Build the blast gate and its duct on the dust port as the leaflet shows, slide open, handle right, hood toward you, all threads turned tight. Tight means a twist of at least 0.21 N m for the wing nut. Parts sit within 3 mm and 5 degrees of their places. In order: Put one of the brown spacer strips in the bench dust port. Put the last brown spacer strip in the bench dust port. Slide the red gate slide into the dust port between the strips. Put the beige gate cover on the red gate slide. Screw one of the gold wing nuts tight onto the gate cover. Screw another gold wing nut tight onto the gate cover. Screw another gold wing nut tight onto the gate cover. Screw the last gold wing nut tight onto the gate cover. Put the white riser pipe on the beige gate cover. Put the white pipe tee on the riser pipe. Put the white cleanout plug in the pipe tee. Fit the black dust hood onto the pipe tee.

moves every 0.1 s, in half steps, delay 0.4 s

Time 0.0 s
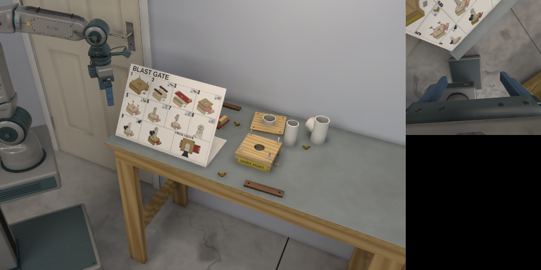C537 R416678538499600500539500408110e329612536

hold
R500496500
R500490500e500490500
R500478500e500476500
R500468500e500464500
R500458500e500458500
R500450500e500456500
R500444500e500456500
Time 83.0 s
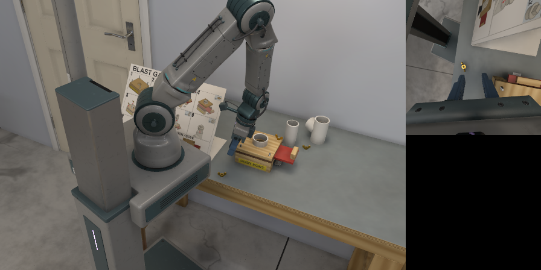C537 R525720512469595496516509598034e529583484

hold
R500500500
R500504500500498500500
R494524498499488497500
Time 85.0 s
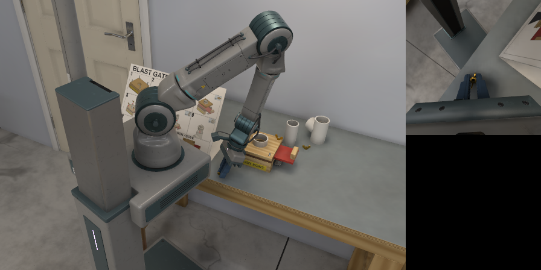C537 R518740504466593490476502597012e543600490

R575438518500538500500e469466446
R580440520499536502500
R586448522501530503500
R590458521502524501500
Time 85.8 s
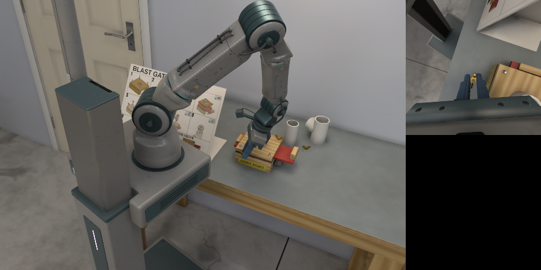C537 R540719509465594502510502600012e534588474

R518512503
R506506502
hold
hold
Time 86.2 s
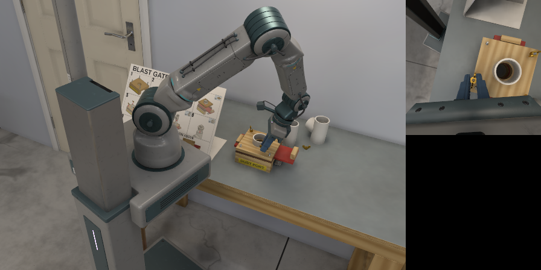C537 R556717513465594504516502599012e537592473

R513504499
R527510497502498501500
R522514498
R510514497
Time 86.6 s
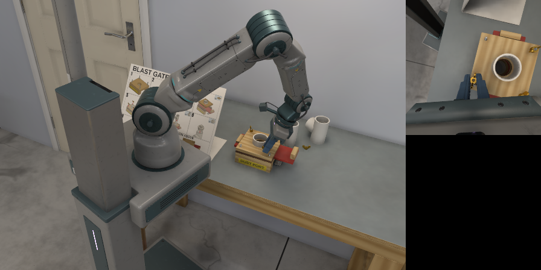C537 R557718514465594504516502599012e539594474

R500514500
R500514500
R500510500
hold
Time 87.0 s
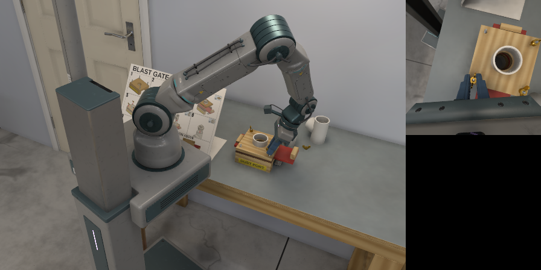C537 R561720513464593504515501599012e541596473

hold
R500504500500516500500
R500504500500532500500
R500504500500540500500
R500504500500540500500
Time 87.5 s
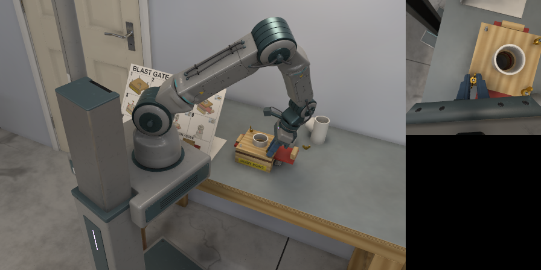C537 R561722513465593504515501599012e542598473

R500504500498538499500
R500504500497536501528
R501504498499524502500
R501502498500510500500
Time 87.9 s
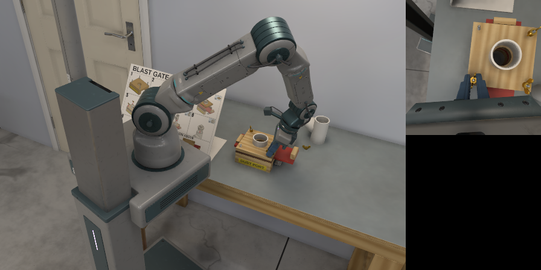C537 R561722513466593511532501595012e542597472

hold
hold
hold
hold
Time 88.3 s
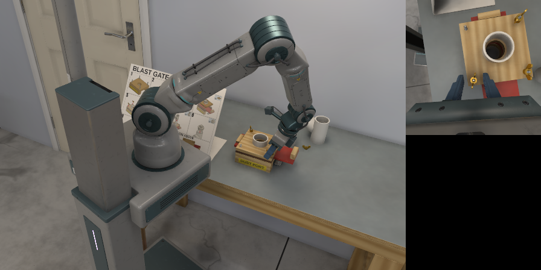C537 R561722513469593518553502585040e541596470

R500500500494510493500
R500500500487518484500
R500502500484522481500
R500502500482522480500
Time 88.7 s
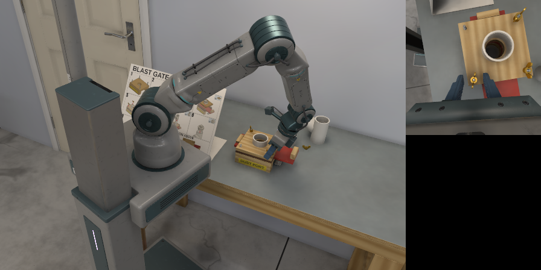C537 R561722513470594518554501584040e540596470

R503502499482522480500
R502500501484520481500
R500502500484522481500
R500502500484520481500
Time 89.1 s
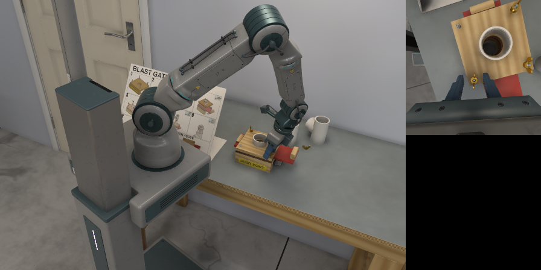C537 R561723513481597513564503577040e537591476

R499500521490512488500
R496500539
R507500539
R517500530
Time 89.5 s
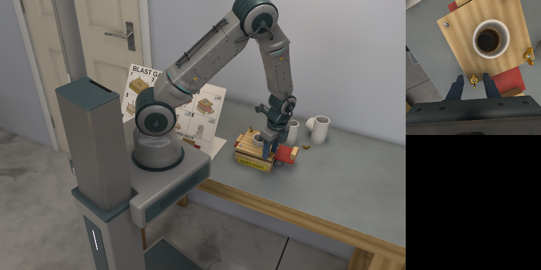C537 R562723513496600502576501565040e532586489

R523500524
R528500517500500500500
R532500501
R534500479
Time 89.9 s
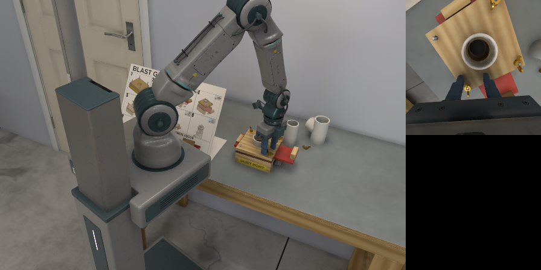C537 R562723520500600499578501563040e529585499

R531500463
R526500459
R510500463
R487500472
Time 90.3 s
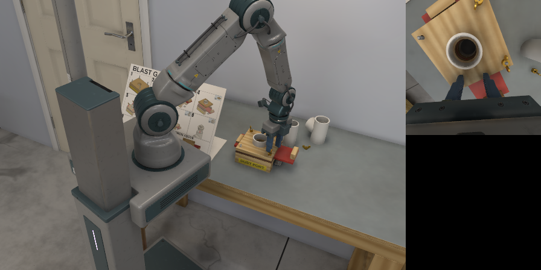C537 R568723522500600499578501563040e531587500

R472500477
R468500482
R467500498
R467498520
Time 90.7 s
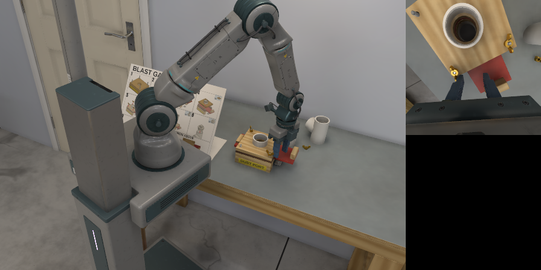C537 R572723515500600499578501562039e533588495

R468500535
R472500541
R493500536
R513500528
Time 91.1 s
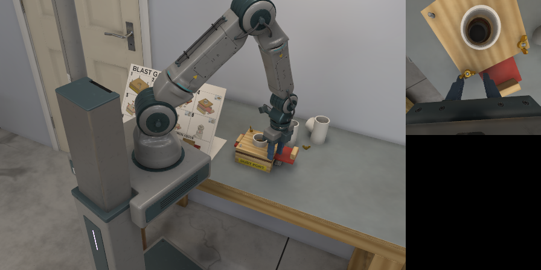C537 R566723512500600499578500562040e531586494

R526500523
R532500518
R534500500
R536500479
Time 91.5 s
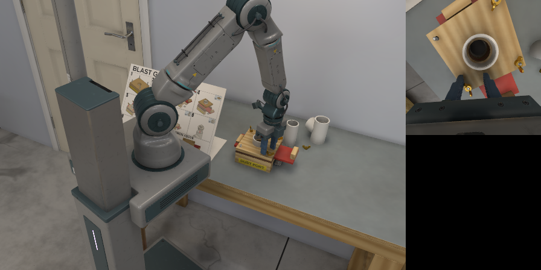C537 R562723519500600499578501563040e529585499

R531500463e512504481
R526500461
R510500463
R488500470
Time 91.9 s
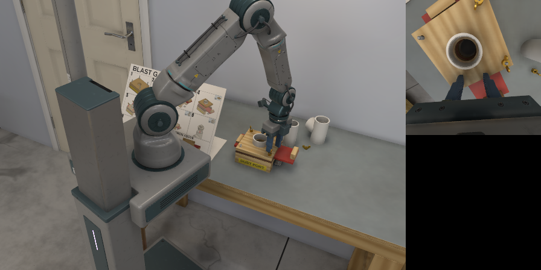C537 R568723521500600499578501563040e531588500

R475498476
R471498480
R468500499
R466500521
